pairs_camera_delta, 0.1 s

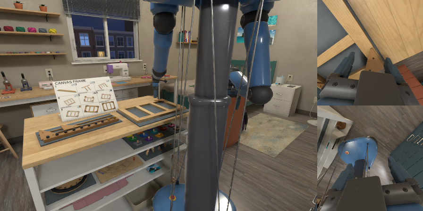R 463 12 1102, 0 95 31, 100 3 -9, 94. L -25 -93 1538, 0 95 32, 11 -31 94, 81. Base. Camera 472, -1 -95 -31

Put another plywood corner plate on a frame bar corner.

R: position x=-4 y=-1 z=-3 rotation rx=+0.2 ry=+0.2 rz=-0.3 | L: position x=-4 y=+0 z=-2 rotation rx=+0.2 ry=+0.1 rz=-0.4 | base forward=-24 left=+30 turn_left=+3.3
